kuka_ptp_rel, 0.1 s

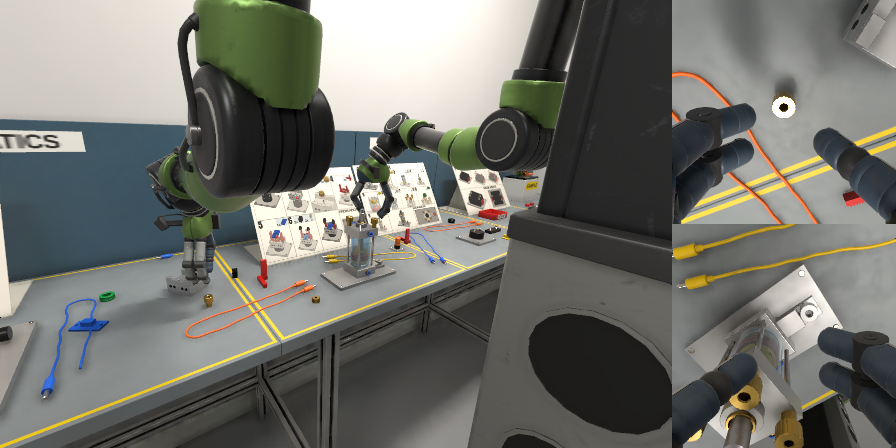R joints 11 0 99 38 -86 109, 489 -232 174, 0 0 -100, -48 -88 0, 35, tips 0 -24 144, 12 28 146, -12 28 147. L joints 6 -1 85 28 -53 134, 509 221 87, 0 0 -100, 87 -49 0, 34, tips 0 26 145, 12 -25 147, -12 -25 147. Torso joints 837. Base. Camera -152 318 388, 79 -53 -29, -55 -83 3

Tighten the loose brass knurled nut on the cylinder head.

R: PTP_REL {A1 -1.01, A2 -0.76, A3 0.75, A4 -0.23, A5 0.62, A6 0.80}
R: GRIP(38.8)
R: SET_thumb({thumb_x 0.0, thumb_y -1.1, thumb_z 0.8})
L: PTP_REL {A1 -0.04, A2 -0.06, A3 0.10, A4 -0.04, A5 0.00, A6 0.06}
L: GRIP(33.8)
